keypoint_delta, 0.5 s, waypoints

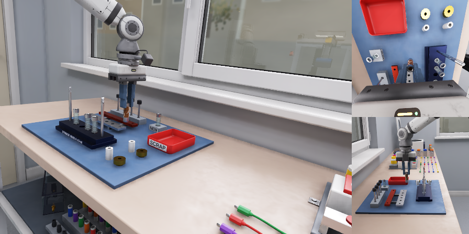R -139 162 715, 0 100 0, -62 0 -78, 17. Base. Camera 284, 3 26 97, 99 -10 0

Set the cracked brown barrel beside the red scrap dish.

R548549509499500498504500505 B500500500
